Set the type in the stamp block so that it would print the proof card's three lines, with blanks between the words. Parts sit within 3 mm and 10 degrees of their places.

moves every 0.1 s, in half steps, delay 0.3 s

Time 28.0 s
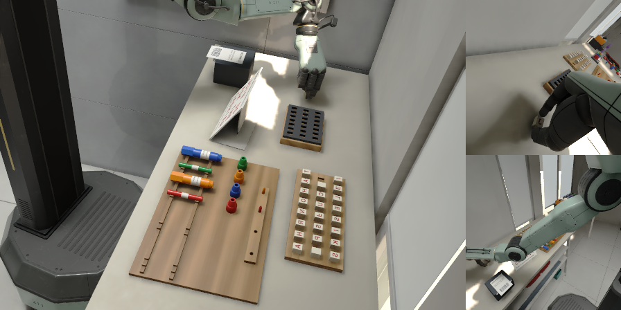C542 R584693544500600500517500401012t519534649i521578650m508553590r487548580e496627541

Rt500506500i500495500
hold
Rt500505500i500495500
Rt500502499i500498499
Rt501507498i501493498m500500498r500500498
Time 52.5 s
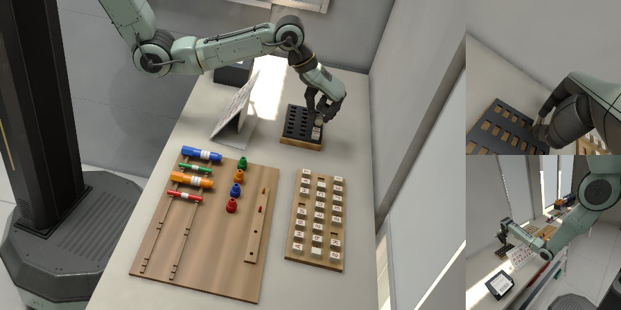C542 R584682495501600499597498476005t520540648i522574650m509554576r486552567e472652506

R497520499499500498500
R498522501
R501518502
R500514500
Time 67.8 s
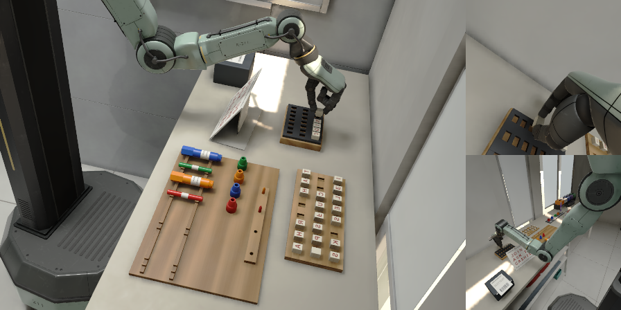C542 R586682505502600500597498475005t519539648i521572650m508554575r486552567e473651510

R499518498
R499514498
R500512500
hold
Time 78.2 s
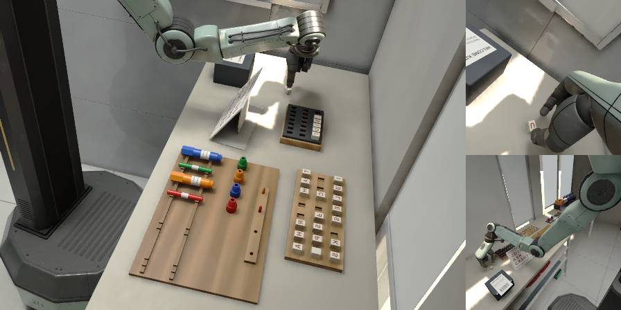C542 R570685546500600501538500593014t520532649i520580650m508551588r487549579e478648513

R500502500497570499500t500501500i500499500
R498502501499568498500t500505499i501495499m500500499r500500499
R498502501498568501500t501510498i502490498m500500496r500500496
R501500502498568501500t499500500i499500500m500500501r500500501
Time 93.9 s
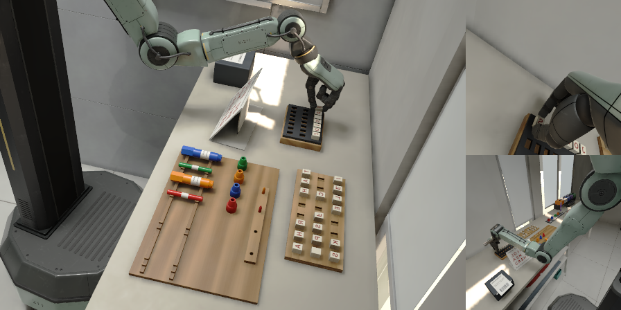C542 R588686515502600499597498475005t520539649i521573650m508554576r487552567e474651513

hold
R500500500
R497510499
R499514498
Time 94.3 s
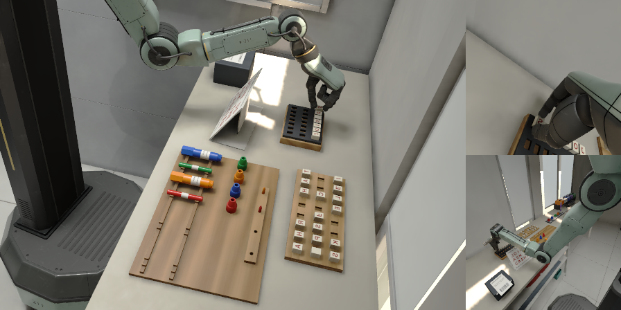C542 R589685515501600499597498475005t520539649i521573650m508554576r487552567e474651513

hold
R500510500
hold
R500510500501500502500
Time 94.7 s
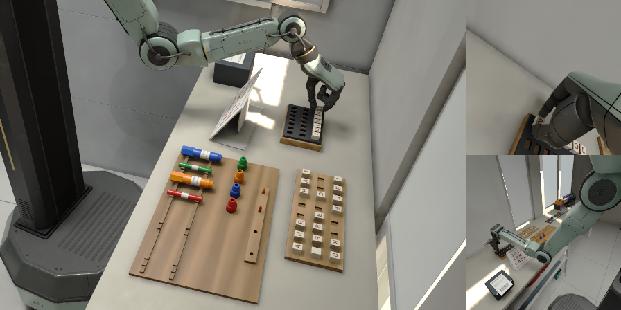C542 R588686514502600499597498475005t521539649i521573649m508554576r487552567e474651513

hold
R500508500
R501500502t500514496i501490497
R499492503
R499494503
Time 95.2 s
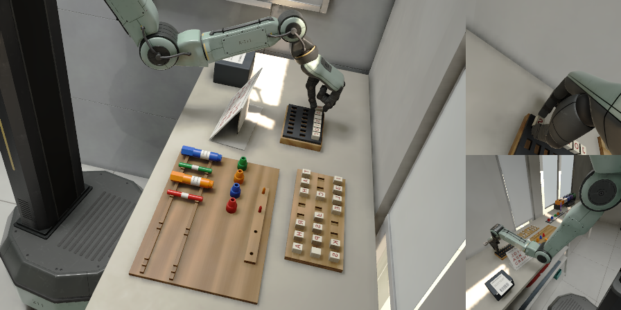C542 R588686515502600500597498475005t521539649i521573649m508554576r487552567e474651513

R501500502
R500508500
R500514500
hold
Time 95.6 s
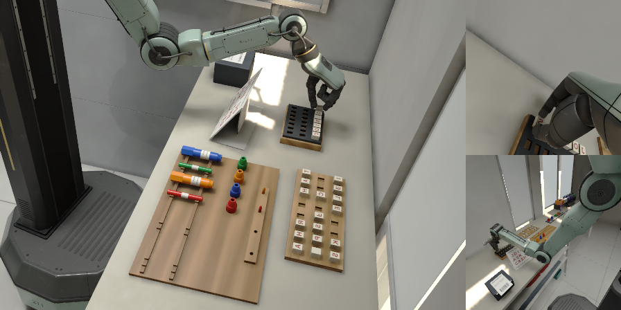C542 R588686515501600500597499475005t520540649i521573650m508554576r487552567e474651513

hold
hold
R501500497
R501492497
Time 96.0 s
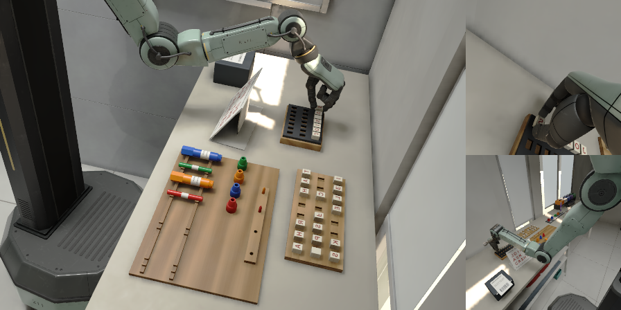C542 R588686515502600500597498475005t519539649i521573650m508554576r487552567e474651513

hold
R500502500
R500510500
R500512500
R500512500
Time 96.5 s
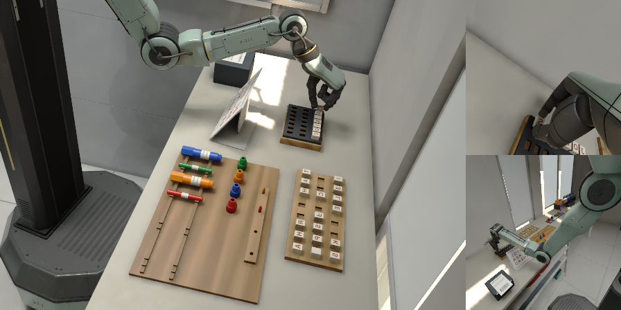C542 R589685515501600500597499475005t519540649i521573650m508554576r487552567e474650513

hold
hold
R497502499
R496496500
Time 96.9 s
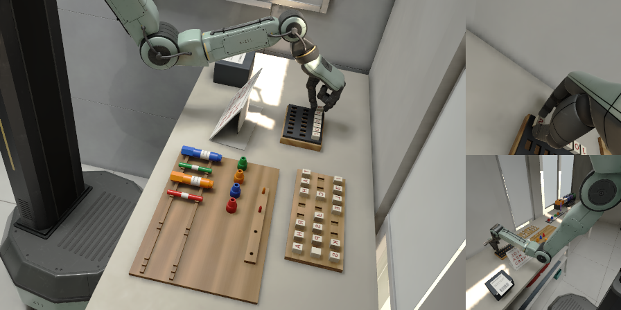C542 R589686515502600500597498475005t519539649i521573650m508554576r487552567e474650513

R496494500
R496494502
R498500501
R500506500
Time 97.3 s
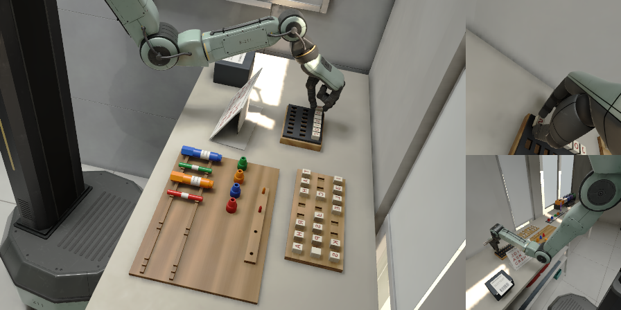C542 R588686515501600500597499475005t519540649i521573650m508554576r487552567e474651513

R500512500
R500512500
hold
hold
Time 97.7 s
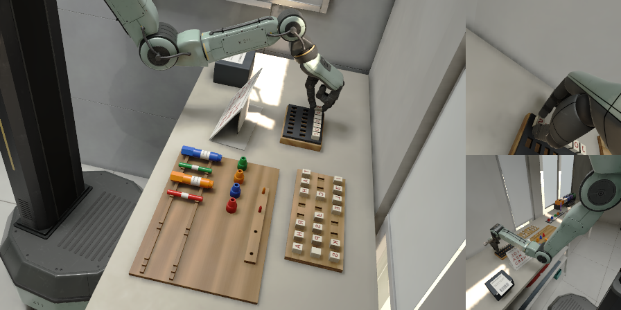C542 R588686515501600500597499475005t519540649i521573650m508554576r487552567e474651513

R500510500
R500514500
R500514500
Rt502510497i501492498
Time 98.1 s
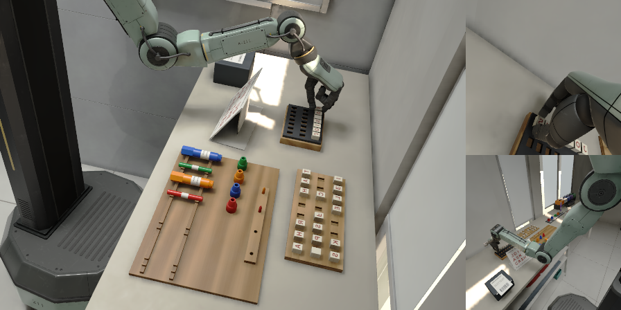C542 R588687515501600500597499475005t519540649i521573650m508554576r487552567e473651513

Rt501503499i501497499
R499506498t500499500i500500499
R499504498i500501500
R498502501t500499500
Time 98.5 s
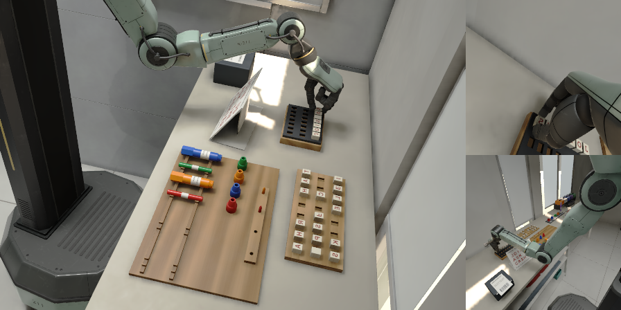C542 R588688515502600500597498475005t519540648i521574650m508554576r487552567e473651513

R498498501t500499500
R500492500t500497500i500502500
R500476500
R499460494
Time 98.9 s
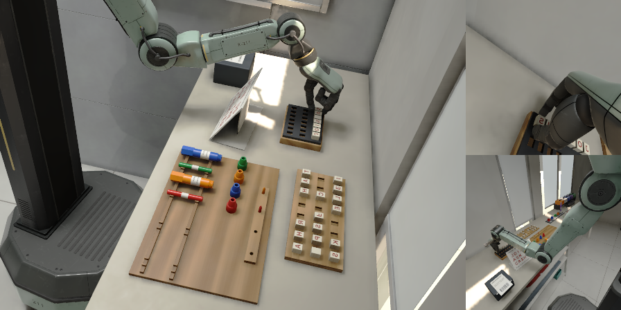C542 R588688515501600500597499475008t519538649i521576650m508554576r487552567e473651513

R492460464t500498500m500498504r500498505
R485470430498500501500m500500507r500499506
R478486402m500498509r500499506
R476496388498500501500m500500505r500499506
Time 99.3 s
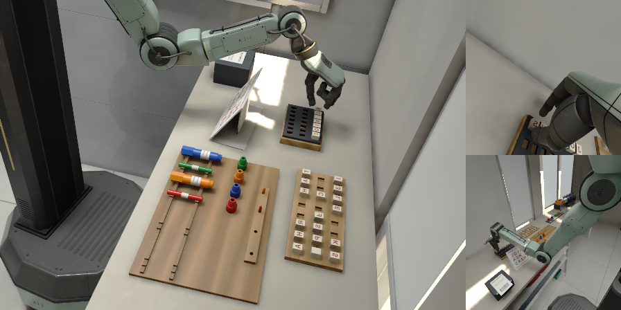C542 R587681512501600500597499475011t519535649i521578650m508554577r487551568e474651512

R474500384496500502500m500501504r500499506
R472500385496500502500t500502500m500500505r500498505
R475500386496500502500t501502500i500499500
R475500386496500502500t501506499i500495499m500499501r500500499
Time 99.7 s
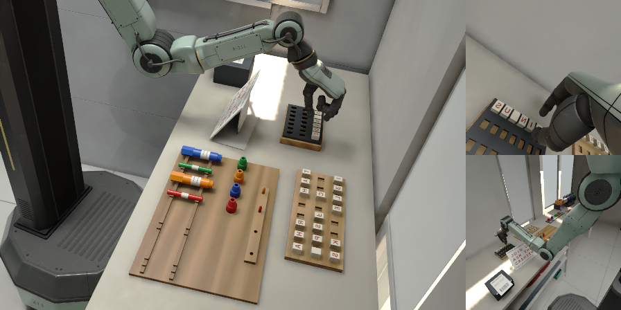C542 R582679488501600498597499475012t519534649i521578650m508553585r487549577e471652504

R474500384496500502500t500501500i499498500m500500501r500500501
R474500384496500502500t500503499i500497499m499500500r500501500
R475500386496500502500t500498501i500501501m500500501r500500501
R474500384496500502500
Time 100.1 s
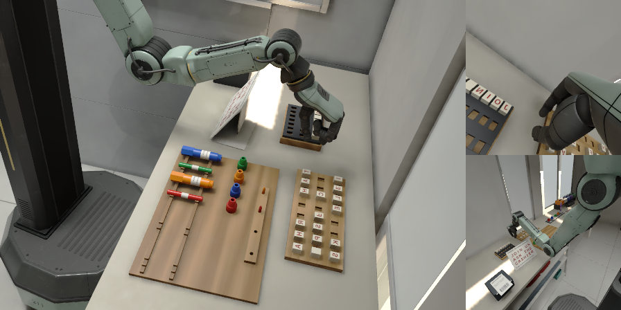C542 R577679466500600496597499476007t520538648i521575649m508552589r487549579e470652497

R474500384496500500500
R473500387496500500500t500499500
R475498386
R474500384496500502500
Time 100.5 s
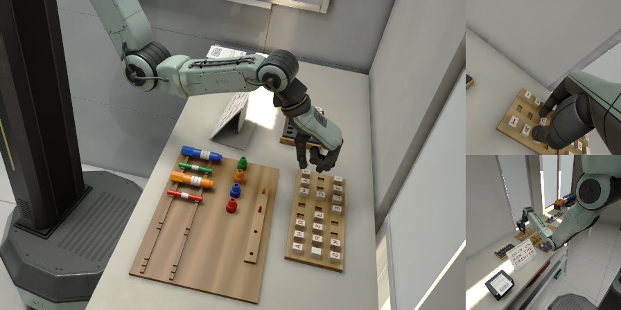C542 R571679440499600494597500476008t520537649i521576650m508552589r487549580e470650486

R474500384496500502500
R474502388496500502500
R478510402496500500500
R483522422
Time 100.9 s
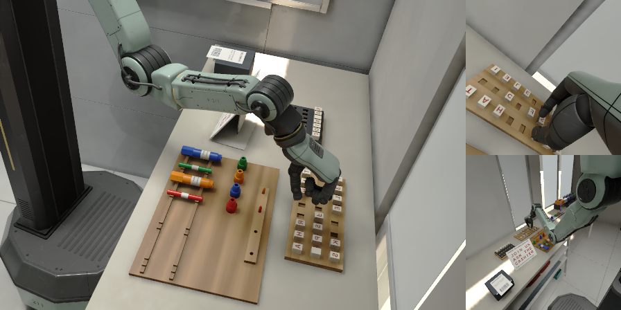C542 R565680414498600492597500476009t520536649i521576650m508552589r487549580e470645474

R490534456
R496540486
R501526502
R502508504
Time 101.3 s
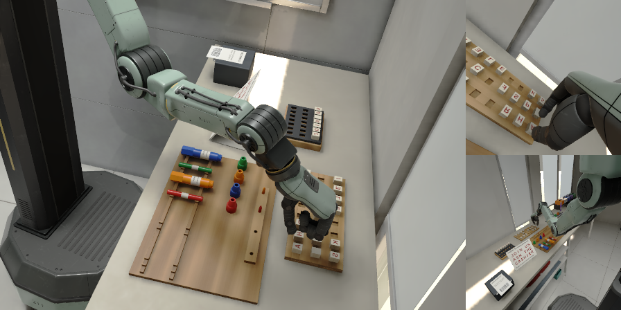C542 R561683394498600491597500477009t520536649i521576650m508552589r487549580e471638463

hold
hold
hold
hold
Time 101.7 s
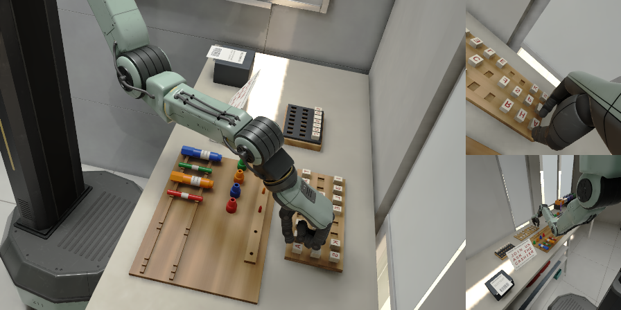C542 R561688394498600490597500477009t520536649i521576650m508552589r487549580e471638462

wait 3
R501508502
R501516502498500501500
R500520500
R500516500t500502500i500497500
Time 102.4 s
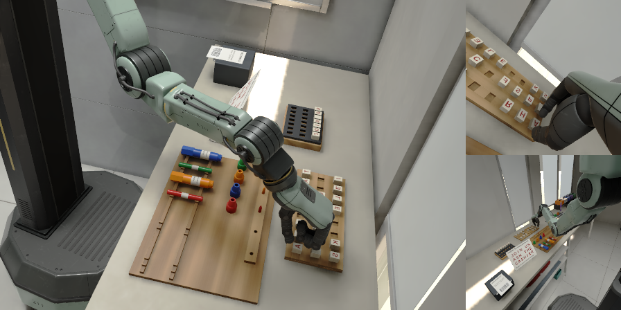C542 R561688394498599490597500476009t520536649i521576650m508552589r487549580e471639463

R500510500t500505500i501494500
Rt500505500i501494500
Rt500502499i500497499
Rt501506498i501492497m500500498r500500498
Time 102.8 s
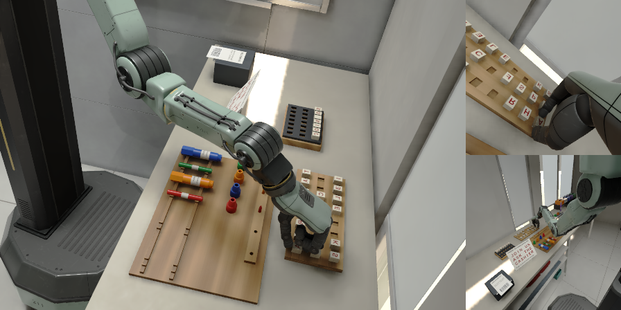C542 R561692394497599489597500476007t520537649i521575651m508552589r487549580e471639463

Rt501511497i502488496m500499496r500500496
Rt501514496i502487496
Rm500500496r500500496
R500496500m500500496r500500497
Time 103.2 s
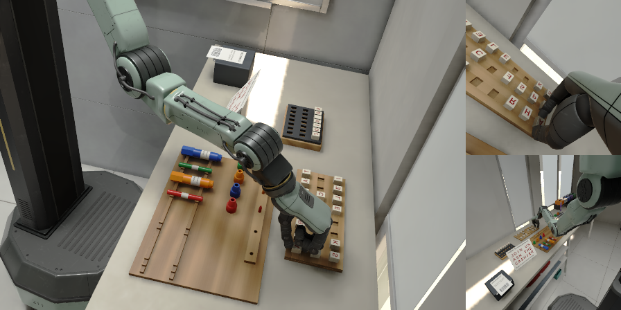C542 R561692394498599489597500476005t520538649i521572650m508552588r487549578e471639463

R500482500i502487496m500500496r500500497
R500466500m500500496r500501497
R500456504
R502454514501494502500m500500496r500501497
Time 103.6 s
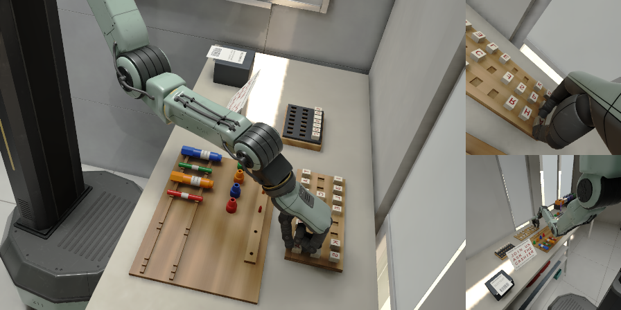C542 R561691394498599489597500476004t519539648i521572650m508552583r487549574e471639463

R505462548501480502500
R508474582502464499500m500501497r500501497
R510490606502454499500
R513498618502448499500
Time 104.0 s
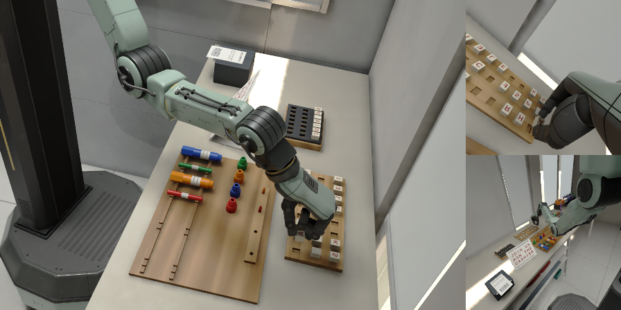C542 R561682397498599489598500480004t519539648i521572650m509552579r487550570e471639463

R513502622503446501500t502513497m500501499r500501499
R511502623503446501500
R513500622503448501500
R513502622503448501500
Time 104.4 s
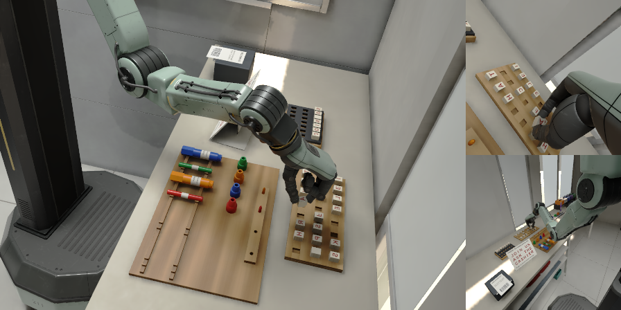C542 R563680420502599489599500515005t519539648i521572650m509553577r487551568e470643470

R513502622503446501500
R513500622502446499500
R513500622502446499500
R513500622503446501500
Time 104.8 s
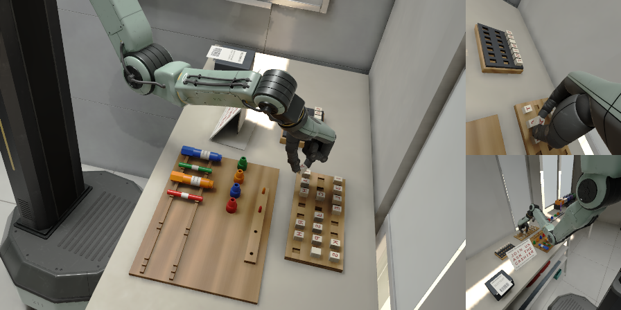C542 R566680447505599491585500553005t519539649i521572650m509554576r487552567e471646477

R513500622503446501500
R513500622503446501500
R513502622503446501500
R513500622503448501500
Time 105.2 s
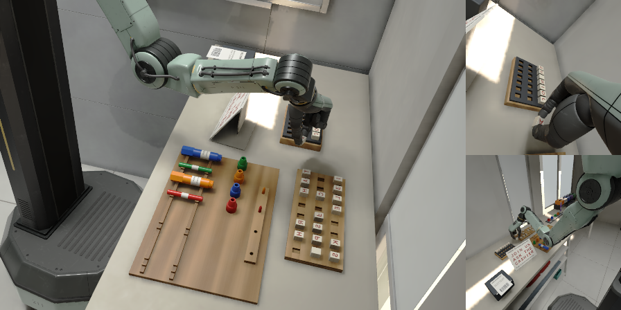C542 R570680477509599494553500585005t519539649i521572650m509554576r487552567e477645486

R513500622503448501500
R512500620502448499500
R514500619502448499500
R514500619502448499500
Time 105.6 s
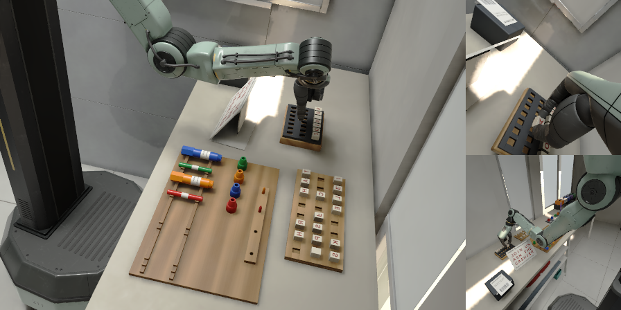C542 R572680501510600498520500598005t519539649i521572650m509554576r487552567e484642492

R514504615503450501500
R513512602503456501500
R507532567502470499500
R502550532502486499500
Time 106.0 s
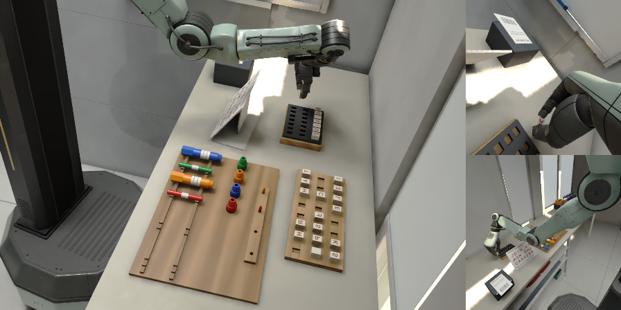C542 R575680527510599503480499598005t519539649i521572650m509554576r487552567e494635503

R500550509
R500540500
R501528497499500498500
R501516497
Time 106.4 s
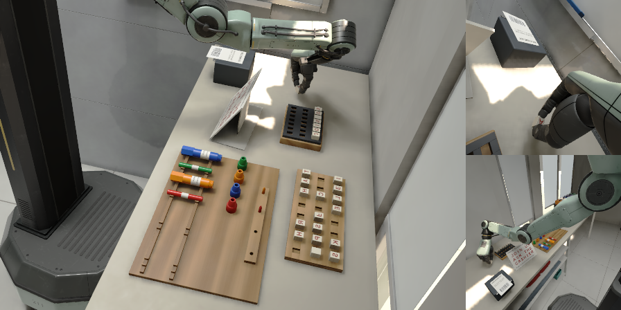C542 R576688540508600505461498592005t519539649i521572650m509554576r487552567e503626510

R500508500
hold
hold
hold
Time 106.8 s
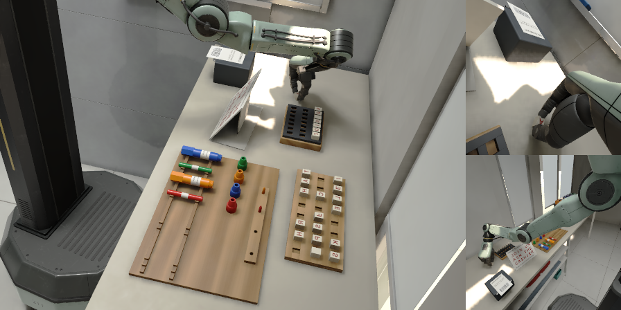C542 R577693540509599505461499592005t520539649i521572650m509554576r487552567e503625511

R500504500t501507498i501494498
Rt500499500i500499500
Ri500501500
R500502500t500499500
